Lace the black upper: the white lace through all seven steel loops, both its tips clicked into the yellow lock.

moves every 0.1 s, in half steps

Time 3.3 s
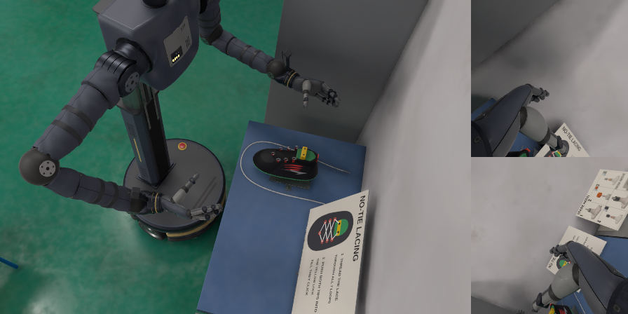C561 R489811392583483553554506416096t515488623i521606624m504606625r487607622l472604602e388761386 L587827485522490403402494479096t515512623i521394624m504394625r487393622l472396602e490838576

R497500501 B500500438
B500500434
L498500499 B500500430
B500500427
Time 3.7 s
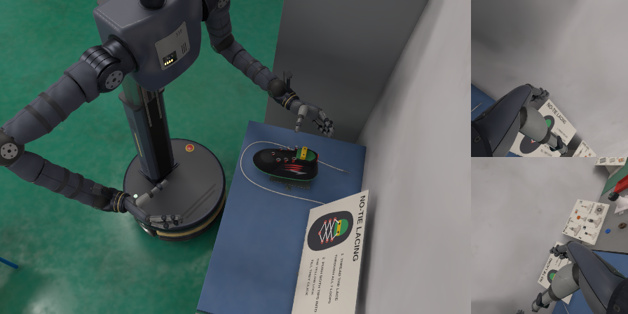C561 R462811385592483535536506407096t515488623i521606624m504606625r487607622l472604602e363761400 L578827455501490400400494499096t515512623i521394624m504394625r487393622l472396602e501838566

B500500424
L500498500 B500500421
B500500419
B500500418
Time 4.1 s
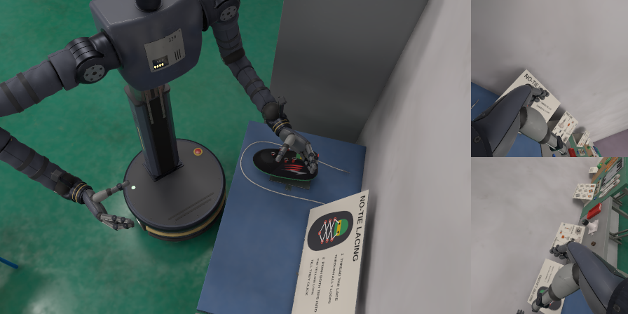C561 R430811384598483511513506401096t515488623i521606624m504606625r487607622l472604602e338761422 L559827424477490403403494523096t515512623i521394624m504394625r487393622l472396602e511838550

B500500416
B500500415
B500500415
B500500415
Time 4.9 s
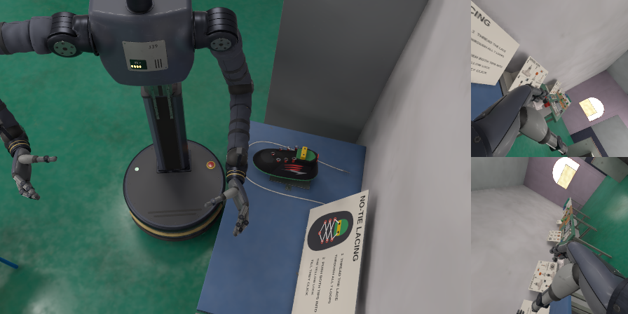C561 R367811407591483462462506408096t515488623i521606624m504606625r487607622l472604602e305761485 L499827378433490427427494568096t515512623i521394624m504394625r487393622l472396602e519838511

B500500423
B500500426
B500500429
B500500432
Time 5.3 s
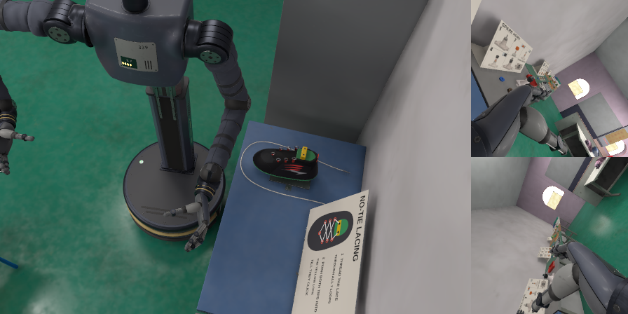C561 R347811424582483445445506417096t515488623i521606624m504606625r487607622l472604602e301761517 L471827370420490441442494581096t515512623i521394624m504394625r487393622l472396602e516838494

B500500436
B500500441
B500500446
L503500499 B500500451
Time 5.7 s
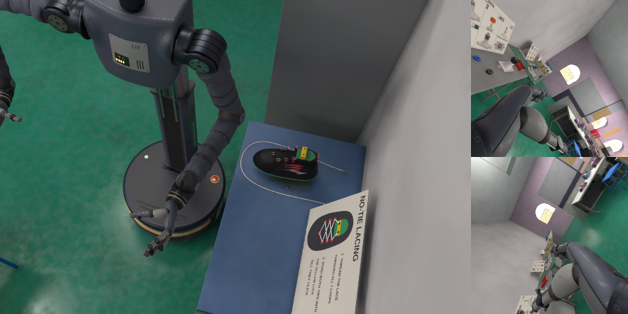C561 R332811443570483431431506428096t515488623i521606624m504606625r487607622l472604602e304761542 L443827367410490457457494590096t515512623i521394624m504394625r487393622l472396602e510838481

B500500456
R501498498 B500500461
B500500467
R501500498 L502500501 B500500473
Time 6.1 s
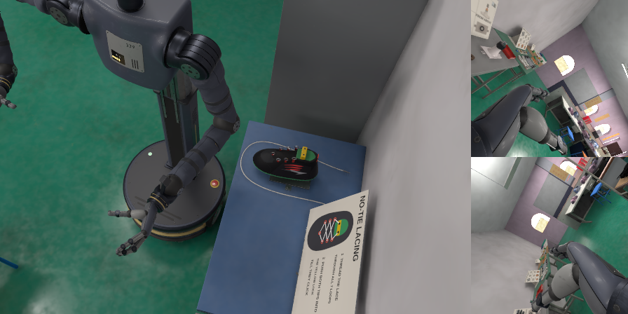C561 R323811458560483422422506438096t515488623i521606624m504606625r487607622l472604602e308761559 L424827368405490469470494595096t515512623i521394624m504394625r487393622l472396602e506838473

B500500479
L503500499 B500500485
R501498498 B500500492
B502500497
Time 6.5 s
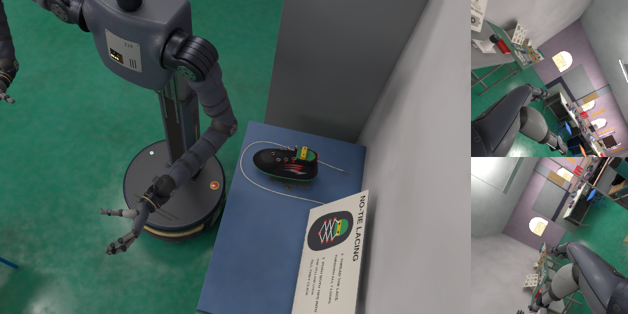C561 R321811462557483420419506441096t515488623i521606624m504606625r487607622l472604602e310761565 L419827369404490473473494596096t515512623i521394624m504394625r487393622l472396602e504838470

R501500498 B511500500
L501502498 B525500500
B539500500
B549500500
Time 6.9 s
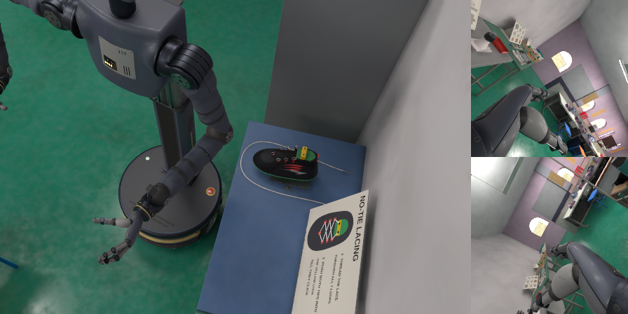C561 R315810452557482420419505441096t515488623i521606624m504606625r487607622l472604602e306761557 L413826359404490473473494596096t515512623i521394624m504394625r487393622l472396602e499838461

B555500500
B557500499
B553500499
B544500499
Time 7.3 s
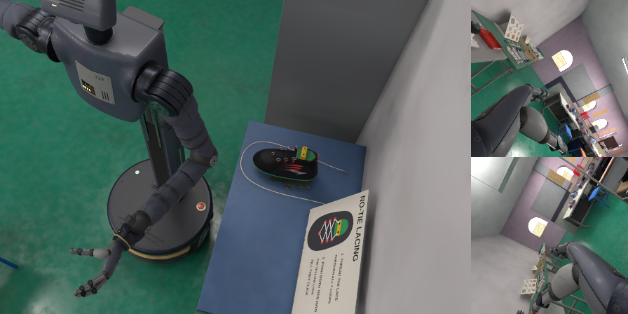C561 R303811430557483420419506441096t515488623i521606624m504606625r487607622l472604602e294761536 L400827336404491473474493596096t515512623i521394624m504394625r487393622l472396602e487838440

B532500500
B517500500
B505500502
B499500506
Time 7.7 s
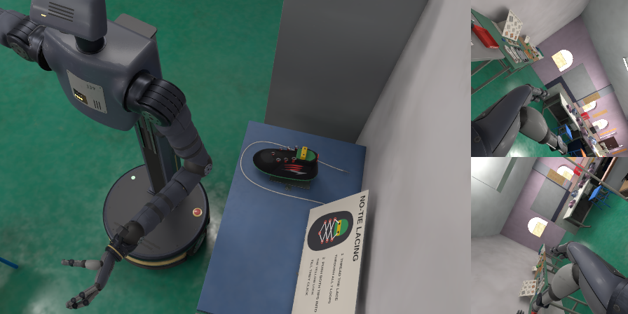C561 R300811424557483420419506441096t515488623i521606624m504606625r487607622l472604602e290762528 L398827331404491473473493596096t515512623i521394624m504394625r487393622l472396602e483838432

B499500512
B500500518
B500500524
R498502492 B500500530
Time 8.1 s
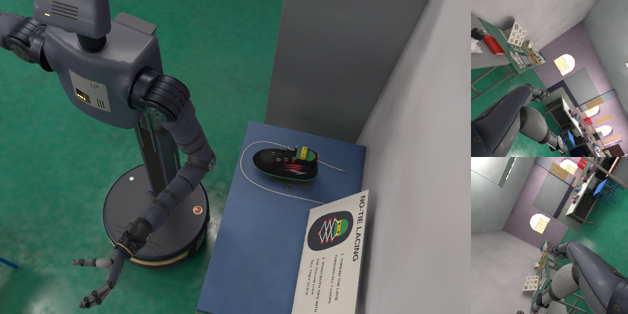C561 R304811417562483423423506436096t515488623i521606624m504606625r487607622l472604602e287761522 L407827330406491467468494594096t515512623i521394624m504394625r487393622l472396602e486838436

L503500499 B500500536
B500500541
R503498502 B499500546
B500500550
